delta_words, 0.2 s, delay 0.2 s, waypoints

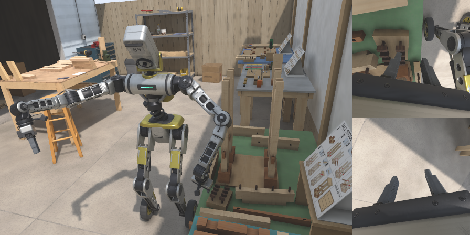R -695 564 1015, 27 91 -30, 43 -40 -81, 59. L 93 947 1144, 12 89 44, -81 -17 56, 44. Base. Camera 1107, -3 40 92, 100 7 0

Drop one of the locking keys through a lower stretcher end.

R right 0 tipaway 0 L right 31 down 43 away 4 tipaway 3 ccw 7 tipright 12 B500500500
